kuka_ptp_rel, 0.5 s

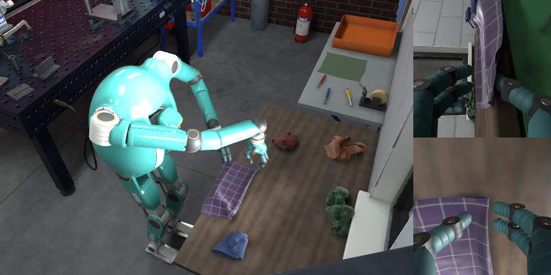R joints 87 -5 -66 34 72 -83 58, 503 124 838, 1 0 -100, 100 -7 1, 25, tips 0 -22 145, 12 21 147, -12 20 147. L joints 4 51 -46 106 -157 -18 -170, 362 121 796, 65 -76 -10, -7 7 -100, 23, tips 0 21 145, 12 -19 146, -12 -19 146. Torso joints 486. Base. Camera 806 -933 2078, -33 63 -70, 91 42 -4

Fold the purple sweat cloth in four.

R: PTP_REL {A1 -2.70, A2 -0.01, A3 -0.65, A4 -0.01, A5 -1.45, A6 1.91, A7 1.46}
R: GRIP(24.9)
L: PTP_REL {A1 -1.03, A2 1.26, A3 4.11, A4 9.63, A5 1.75, A6 20.38, A7 -0.18}
L: GRIP(7.2)
L: SET_thumb({thumb_x 0.0, thumb_y -6.2, thumb_z -0.1})
L: SET_index({index_x 0.0, index_y 5.7, index_z 0.3})
L: SET_middle({middle_x 0.0, middle_y 5.0, middle_z 0.2})
